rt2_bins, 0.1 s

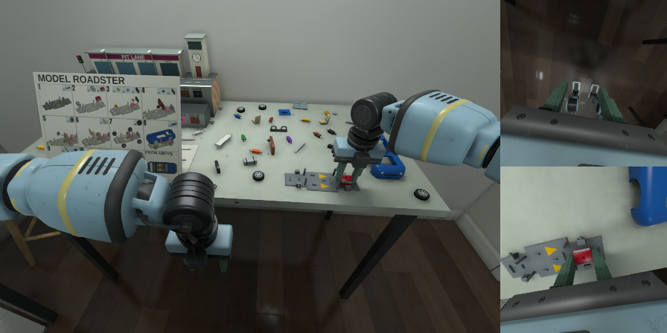R 658 -269 25, 2 -1 -100, -10 -100 0, 31. L 425 91 -4, 1 0 -100, -5 -100 0, 57. Base. Head 0 42. Camera 211 1 467, 74 0 -67, 0 -100 0

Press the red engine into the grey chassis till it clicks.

0 128 128 127 128 128 128 252 128 128 128 128 128 128 123 128 128 128 128 128
